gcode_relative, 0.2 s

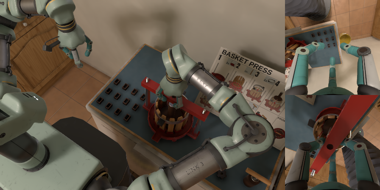R 466 -141 240, 5 0 -100, -100 3 -5, 40, tips 0 -30 150, 23 14 147, -23 15 147. L 376 217 341, -1 0 -100, -28 96 0, 47, tips 0 32 146, 28 -16 147, -28 -16 147. Base. Camera 46 -311 990, 42 31 -85, 56 -83 -3

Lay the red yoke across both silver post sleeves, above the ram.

T1 G91 G1 X0.0 Y0.0 Z0.0 A0.0 B0.0 C0.0 S49.5
T1 M100 (thumb) 0.0 -22.8 5.0
T1 M100 (index) 14.2 18.2 4.4
T1 M100 (middle) -14.4 18.3 4.5
T2 G91 G1 X0.0 Y0.0 Z0.0 A0.0 B0.0 C0.0 S47.9
